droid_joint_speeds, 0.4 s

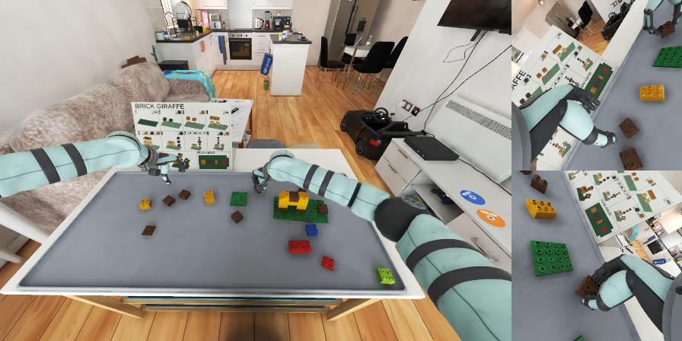R joints 76 30 -62 72 69 -63 46, 640 -15 46, 0 0 -100, 85 52 0, 29, tips 12 18 105, 18 59 106, 3 60 105. L joints 86 74 -83 91 95 -45 33, 623 283 123, 0 0 -100, -93 37 0, 55, tips 12 -5 104, 18 -73 106, 3 -74 105. Torso joints 185. Base. Head 0 31. Camera 190 1 553, 73 0 -68, 0 -100 0

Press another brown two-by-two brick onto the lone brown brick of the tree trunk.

[0.10, 0.44, 0.12, 0.65, 0.17, -0.59, 0.75, 0.65, 0.000, -0.003, 0.001, 0.000, 0.002, -0.001, 0.000, 0.000, -0.001, 0.00, 0.00, 0.00, 0.00, 0.00, 0.00, 0.00, 0.31, 0.000, 0.000, 0.000, 0.000, 0.000, 0.000, 0.000, 0.000, 0.000, 0.000, 0.000, 0.000, 0.000, 0.00, 0.00]
